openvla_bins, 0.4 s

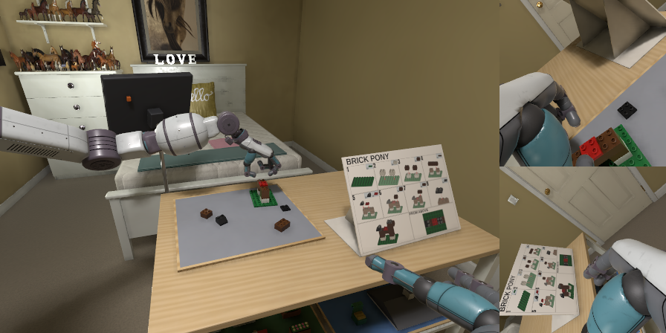R 251 158 364, -15 -16 98, 95 25 19, 119, tips 21 -14 152, 30 130 154, 6 130 155. L 49 39 991, 6 91 41, -100 9 -4, 27, tips 24 -25 133, 25 -91 135, 8 -54 92. Base. Camera 541, 0 -92 -40

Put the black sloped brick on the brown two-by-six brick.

128 128 128 128 128 128 255 128 128 128 128 128 128 128 128 128 109 135 110 164 209 128 59 128 128 128 128 128 128 128 128 128 128 128 128
